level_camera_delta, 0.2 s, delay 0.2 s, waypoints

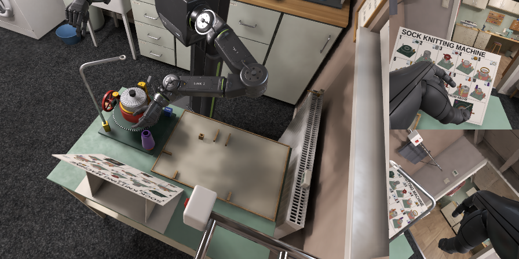R -395 527 760, -16 82 -55, 8 -54 -84, 29, tips 13 11 105, 13 68 106, 5 37 62, -8 33 55, -18 33 50. L -202 731 519, -82 57 -3, -4 0 100, 30, tips 13 -10 105, 13 -69 105, 6 -37 62, -8 -34 55, -18 -32 50. Base. Camera 981, 3 83 55, 100 -4 0

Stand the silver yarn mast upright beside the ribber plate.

R499499500500500500499t500501500i500500500m500500498r500501499l500500500 L508499497500495499501t500500500i500500500m500500500r500499499l501500499 B500500500
